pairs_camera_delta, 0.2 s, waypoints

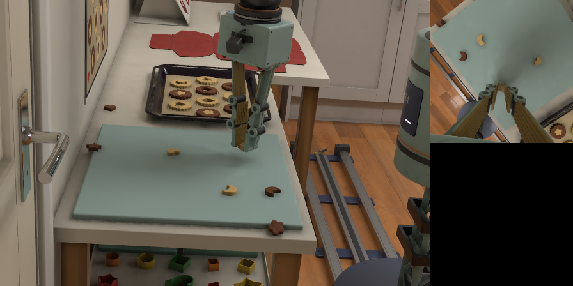R 61 -13 1430, -8 92 39, -74 -31 60, 20. Camera 1399, 7 -92 -39

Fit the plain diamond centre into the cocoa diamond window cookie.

position x=-1 y=-47 z=+88 rotation rx=-1.1 ry=+15.9 rz=+6.7 grip=-2
